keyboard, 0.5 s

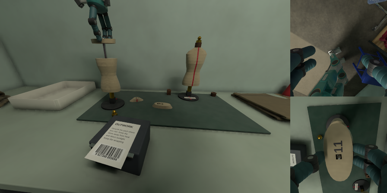R -171 -58 455, 0 100 2, 11 -2 99, 41, tips 0 -29 145, 12 29 146, -12 29 146. L -419 -6 -398, 1 100 0, -45 1 89, 73, tips 0 46 145, 12 -44 147, -12 -44 147. Base. Head -52 24. Camera 1055, 0 40 92, 100 0 0

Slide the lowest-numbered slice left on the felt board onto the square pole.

R> d1 f51 x15 thumb 0 -1 1 index 0 1 0 middle 0 2 0 L> x1
